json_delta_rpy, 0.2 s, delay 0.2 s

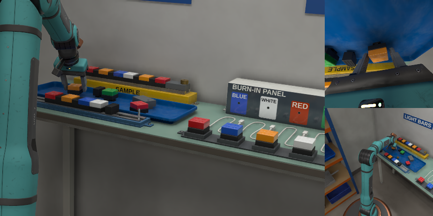R 799 308 33, 46 11 -88, -24 97 0, 60. Camera -712 -676 453, 89 37 -26, 40 -92 5

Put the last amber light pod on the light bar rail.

{"arm": {"position": {"x": -0.1, "y": -0.4, "z": -0.3}, "grip": 0.18}}
